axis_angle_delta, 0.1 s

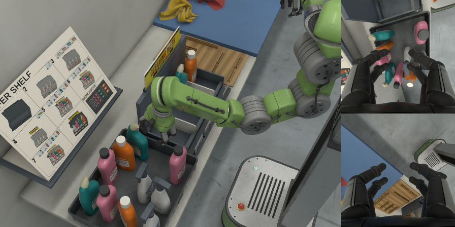R 250 -538 211, 0 0 -100, -70 71 0, 50, tips 18 -33 146, 18 33 147, -18 33 147, -18 -33 146. L 473 404 288, 19 -5 -98, -95 25 -20, 42, tips 19 29 147, 18 -29 147, -18 -29 147, -18 29 147. Base. Camera 125 1020 1311, 26 -55 -79, -90 -43 0

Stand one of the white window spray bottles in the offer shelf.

right position: 0.0 0.0 0.0; rotation: -0.87 0.49 -0.02 0.1; gripper: 5.0; thumb: 0.0 0.0 0.0; index: 0.0 0.0 0.0; middle: 0.0 0.0 0.0; ring: 0.0 0.0 0.0
left position: -0.6 6.0 -2.0; rotation: 0.01 -0.15 0.99 10.1; gripper: 4.3; thumb: 0.0 0.0 0.0; index: 0.0 0.0 0.0; middle: 0.0 0.0 0.0; ring: 0.0 0.0 0.0
base: 0.0 0.0 0.0
